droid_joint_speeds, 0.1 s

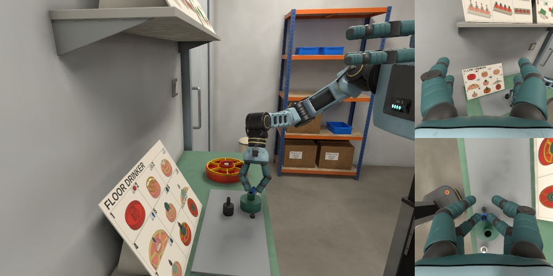R joints 26 45 -35 104 63 -76 61, 487 -179 133, 19 38 -91, 89 -45 0, 25, tips 19 -21 131, 19 21 131, -19 13 132, -19 -12 131. L joints 46 83 -21 138 -105 28 -61, 477 151 567, 76 -65 -7, -65 -76 1, 112, tips 19 66 131, 19 -66 131, -19 -66 131, -19 66 131. Torso joints 844. Base. Camera 814 531 560, -22 -92 -31, -97 24 -1

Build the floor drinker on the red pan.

[-0.22, 0.26, 0.20, 0.06, 0.09, 0.13, 0.06, 0.77, 0.000, 0.000, 0.000, 0.000, 0.000, 0.000, 0.000, 0.000, 0.000, 0.000, 0.000, 0.000, 0.01, -0.01, 0.00, 0.01, -0.02, 0.02, 0.01, 0.00, 0.000, 0.000, 0.000, 0.000, 0.000, 0.000, 0.000, 0.000, 0.000, 0.000, 0.000, 0.000, 0.000, 0.000, 0.000, 0.00]
